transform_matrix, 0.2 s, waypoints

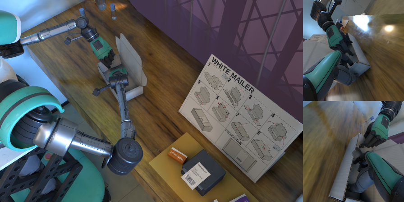R 477 -90 16, 23 -7 -97, 37 93 2, 46, tips 9 4 123, 14 87 125, 6 44 73, -10 40 65, -21 40 58. L 511 38 33, 24 -16 -96, 26 96 -9, 8, tips 15 -32 124, 15 -63 125, 7 -46 69, -10 -41 61, -22 -40 55. Base. Camera -26 -786 1185, 39 39 -84, 70 -71 0
right matrix: -0.900 0.368 0.232 0.477 0.363 0.930 -0.066 -0.090 -0.240 0.025 -0.970 0.016; gripper: 0.046; thumb: 0.009 0.004 0.123; index: 0.014 0.087 0.125; middle: 0.006 0.044 0.073; ring: -0.010 0.040 0.065; little: -0.021 0.040 0.058
left matrix: -0.934 0.263 0.241 0.511 0.230 0.960 -0.158 0.038 -0.273 -0.092 -0.958 0.033; gripper: 0.008; thumb: 0.015 -0.032 0.124; index: 0.015 -0.063 0.125; middle: 0.007 -0.046 0.069; ring: -0.010 -0.041 0.061; little: -0.022 -0.040 0.055
base: 0.000 0.000 0.000

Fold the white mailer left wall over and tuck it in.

right matrix: -0.906 0.362 0.220 0.477 0.360 0.932 -0.047 -0.093 -0.222 0.037 -0.974 -0.004; gripper: 0.042; thumb: 0.015 0.007 0.124; index: 0.015 0.085 0.125; ring: -0.010 0.041 0.064; little: -0.021 0.040 0.057
left matrix: -0.936 0.274 0.222 0.514 0.231 0.952 -0.200 0.046 -0.267 -0.136 -0.954 0.031; gripper: 0.000; thumb: 0.017 -0.058 0.115; index: 0.020 -0.038 0.114; middle: 0.007 -0.044 0.066; ring: -0.010 -0.041 0.060; little: -0.021 -0.041 0.053
base: 0.000 0.000 0.001
